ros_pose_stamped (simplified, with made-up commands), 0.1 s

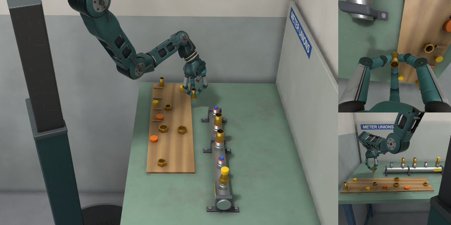R 509 131 912, 1 0 -100, -71 71 0, 15, tips 0 -16 152, 14 8 152, -14 8 152. Base. Camera -158 -1288 1960, 29 75 -60, 93 -36 0
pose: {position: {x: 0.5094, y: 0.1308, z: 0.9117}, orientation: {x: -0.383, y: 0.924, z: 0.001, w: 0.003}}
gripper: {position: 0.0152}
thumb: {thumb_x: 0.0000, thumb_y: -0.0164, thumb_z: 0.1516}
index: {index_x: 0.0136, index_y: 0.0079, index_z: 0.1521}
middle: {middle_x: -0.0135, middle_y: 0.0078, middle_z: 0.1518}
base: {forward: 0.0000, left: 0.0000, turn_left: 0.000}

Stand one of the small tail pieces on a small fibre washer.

pose: {position: {x: 0.5171, y: 0.0846, z: 0.9395}, orientation: {x: -0.383, y: 0.924, z: 0.000, w: 0.002}}
gripper: {position: 0.0008}
thumb: {thumb_x: 0.0000, thumb_y: -0.0073, thumb_z: 0.1473}
index: {index_x: 0.0012, index_y: 0.0012, index_z: 0.1455}
middle: {middle_x: -0.0026, middle_y: 0.0014, middle_z: 0.1460}
base: {forward: 0.0002, left: 0.0000, turn_left: 0.000}
